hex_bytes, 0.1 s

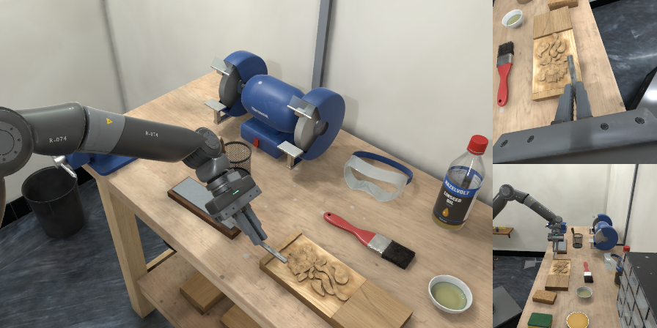R 25 767 649, 55 65 -53, -69 -1 -72, 7. Camera 847, 0 66 76, 100 0 0

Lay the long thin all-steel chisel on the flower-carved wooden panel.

8A07C28C27F27F8805FEF
